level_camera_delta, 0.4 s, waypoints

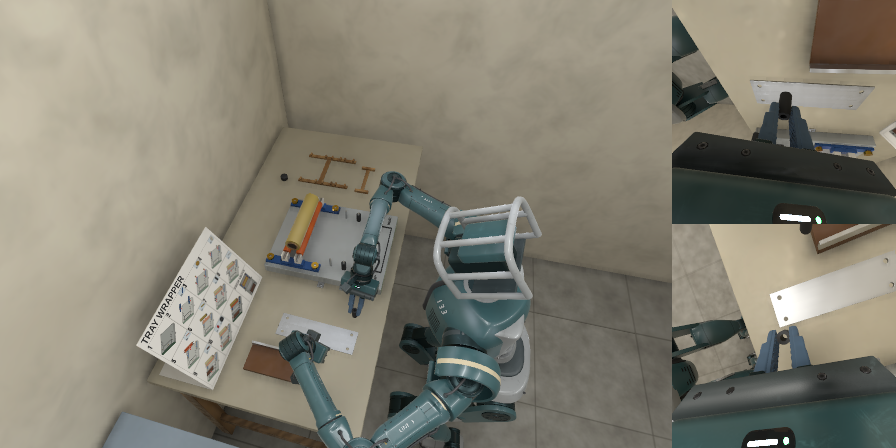R 3 1211 615, -17 90 -39, -92 -1 38, 16. L -110 1214 499, 22 90 37, -87 1 50, 16. Base. Camera 1334, -4 78 62, 100 5 0

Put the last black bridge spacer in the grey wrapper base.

R493478651500511500493 L514476647501488500493
